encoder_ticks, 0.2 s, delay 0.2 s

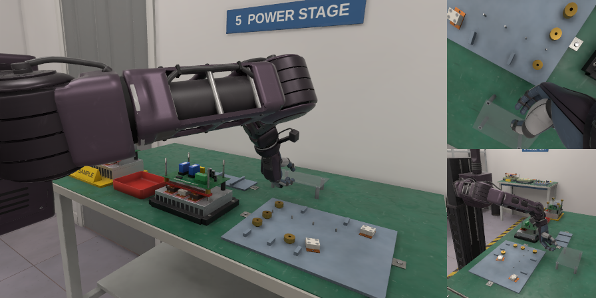R joints 100 30 -119 76 72 -55 -108, 675 -199 68, 90 -23 -36, -35 9 -93, 17, tips 12 24 104, 20 54 105, 5 54 105, -8 34 55, -18 33 50. Torso joints 565. Base. Camera -59 -476 324, 80 55 -24, 57 -82 2
3184,2390,693,2917,2867,1427,817,17,12,24,104,20,54,105,5,54,105,-8,34,55,-18,33,50,565,0,0,2048

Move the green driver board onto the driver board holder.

3229,2385,727,2982,2896,1364,1091,42,12,12,104,20,67,105,5,67,105,-8,34,55,-18,33,50,564,0,0,2048
